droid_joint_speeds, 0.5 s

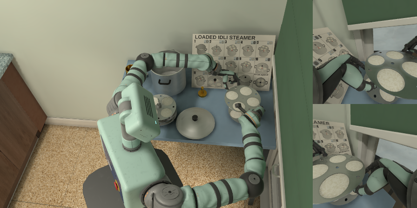R joints 81 29 -70 76 60 -49 106, 626 77 145, 4 61 -79, 100 -5 2, 29, tips 13 11 105, 13 68 105, 5 37 62. L joints 65 67 -61 81 112 -38 38, 630 244 145, 1 -61 -79, -100 1 -2, 29, tips 13 -11 105, 13 -67 105, 6 -37 62. Torso joints 249. Base. Camera -17 -639 1412, 16 60 -78, 91 -40 -12

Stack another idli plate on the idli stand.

[-0.07, 0.35, 0.07, 0.86, -0.07, -0.43, 0.50, 0.66, -0.002, 0.002, 0.000, 0.000, 0.000, 0.000, 0.000, 0.000, 0.000, 0.02, 0.51, -0.14, 0.92, -0.70, 0.21, 0.95, 0.67, -0.001, -0.004, -0.003, 0.000, 0.000, 0.000, 0.000, 0.000, 0.000, 0.000, 0.000, 0.000, 0.000]
